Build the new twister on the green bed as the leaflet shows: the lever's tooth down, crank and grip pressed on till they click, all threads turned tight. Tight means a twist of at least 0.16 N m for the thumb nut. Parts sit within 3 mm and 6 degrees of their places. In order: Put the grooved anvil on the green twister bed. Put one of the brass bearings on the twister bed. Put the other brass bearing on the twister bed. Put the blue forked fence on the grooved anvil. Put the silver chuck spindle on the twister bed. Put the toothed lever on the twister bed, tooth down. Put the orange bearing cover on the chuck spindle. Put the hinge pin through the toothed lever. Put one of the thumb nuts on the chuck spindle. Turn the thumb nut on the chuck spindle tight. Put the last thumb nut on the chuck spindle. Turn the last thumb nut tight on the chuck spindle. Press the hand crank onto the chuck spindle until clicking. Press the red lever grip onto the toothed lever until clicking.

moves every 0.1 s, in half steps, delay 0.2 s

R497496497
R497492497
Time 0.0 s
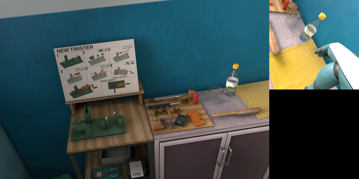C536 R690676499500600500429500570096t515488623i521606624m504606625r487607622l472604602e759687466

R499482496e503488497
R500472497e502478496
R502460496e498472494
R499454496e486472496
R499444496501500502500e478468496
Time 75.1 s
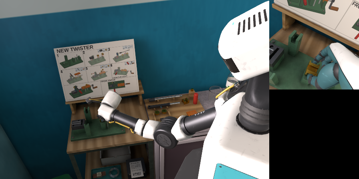C536 R444705472472596494485502599012t514529623i516567626m507545563r490543556l478542551e524663401

R503498497500496500500
R500498497500492500500t502515496
hold
hold
hold
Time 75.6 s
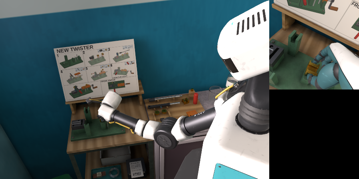C536 R444705472472596494483501599012t515529623i516567626m507545563r490543556l478542551e525663400

R500500497
R500504497
R500508497
R500512497
R500512497
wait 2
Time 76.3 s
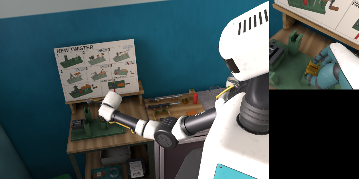C536 R444706473472596494483501599012t515529624i516566625m507545563r490543556l478542551e525663401

R502500496
R502492496
hold
hold
R500494494
hold
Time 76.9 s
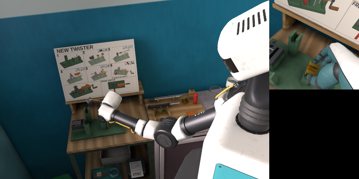C536 R444706473473596494483502599012t515529624i516567626m507545563r490543556l478542551e525663401

hold
R500496497
R500500497
R500502497t503515495
R500506497
R500508497
R500512497
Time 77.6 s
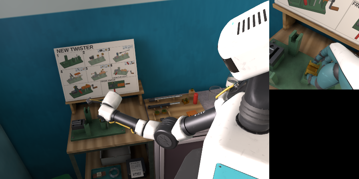C536 R444706472472596494483501599012t515529623i516567626m507545563r490543556l478542551e525663401

R502512496
hold
R500496497
hold
hold
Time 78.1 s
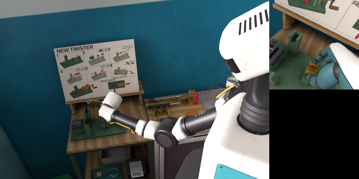C536 R444706473472596494483501599012t515528623i516566625m507545563r490543556l478542551e525663401

hold
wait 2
R502502496
R502506496
R502510496
R502514496
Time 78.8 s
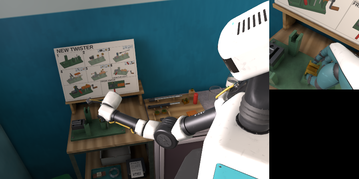C536 R444706473472596494483501599012t516528623i516566625m507545563r490543556l478542551e525663401

R502516496
hold
hold
hold
R502510499497502497500
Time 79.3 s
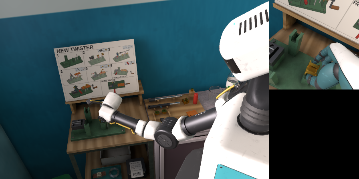C536 R444706473472596495483500599013t516528623i516566625m507545563r490543556l478542551e525663401

R500508500497506497500
R500504500
R503502497499504498500
R503502495499500498500
R502500493499492498500
R501498492500486500500
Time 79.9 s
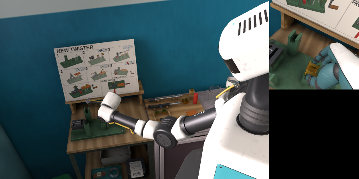C536 R444706473472596495486501599013t516527623i516565625m507545563r490543556l478542551e524662401

R500498494
R500498497
R503498500
R504498502
R503498503
R500498503499502498500
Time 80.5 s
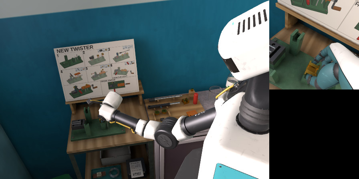C536 R444706472473596493480501598013t516527623i516566625m507545563r490543556l478542551e525663401

R497498500499506498500
R498498494500508500500
R502498490500510500500
R505496490500508500500
R506496495
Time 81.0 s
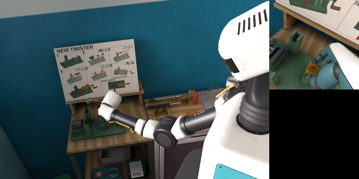C536 R444706473473596493483502598013t516527623i516566625m507545563r490543556l478542551e524662401

R504498499500500500500
R500496503500496500500
R498496501500494500500
hold
hold
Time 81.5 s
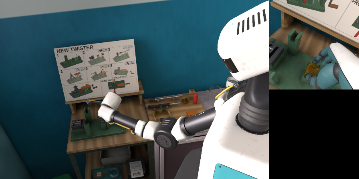C536 R444706472473596494485502599013t516527623i516566625m507545563r490543556l478542551e525663400

hold
R499498498
R499502498
R500506497
R502508499
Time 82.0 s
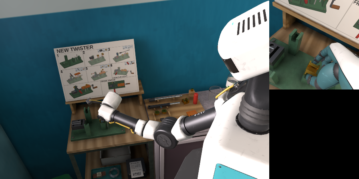C536 R444706472473596493483502599013t516527623i516565625m507545563r490543556l478542551e524663401

hold
hold
R500502497
R500496497
R500490497
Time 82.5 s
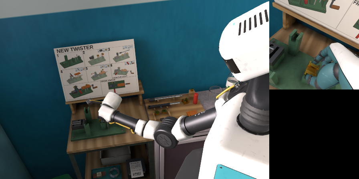C536 R444706472472596494483501599013t516527623i516565625m507545563r490543556l478542551e524663401

R500486497
R500486497
hold
hold
hold
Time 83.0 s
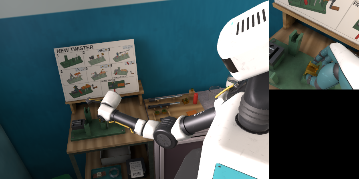C536 R444705472473596493483502599013t516527623i516565625m507545563r490543556l478542551e524663401

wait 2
R502500496
R502504496
R502506496
R500508497
R502510499
